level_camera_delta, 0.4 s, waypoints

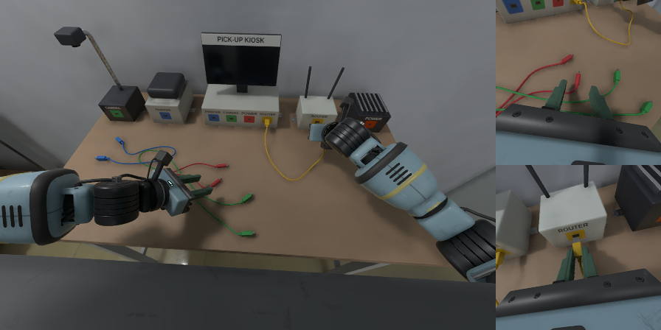R 239 469 470, 5 64 77, 100 0 -6, 15. L -125 467 261, 55 65 53, 69 1 -72, 44. Base. Head 3 55. Camera 516, 0 82 57, 100 0 0

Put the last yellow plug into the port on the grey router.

R502501511500501500485 L500506495500500500500 B500500500
